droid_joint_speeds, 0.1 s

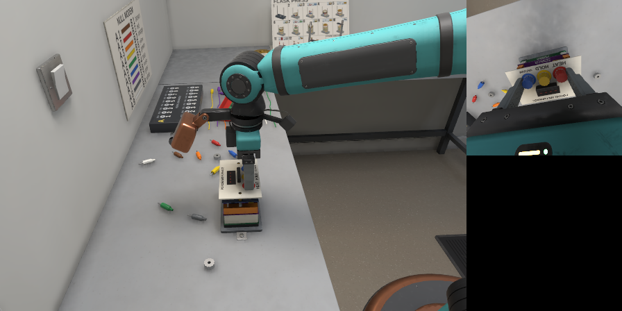R joints 0 -3 107 0 76 -21, 619 3 918, 0 0 -100, -37 93 0, 83. Base. Camera 422 576 1372, 31 -77 -56, -94 -35 -4

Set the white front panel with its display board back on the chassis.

[0.00, 0.01, 0.04, 0.00, -0.05, 0.00, 0.33, 0.000, 0.000, 0.00]
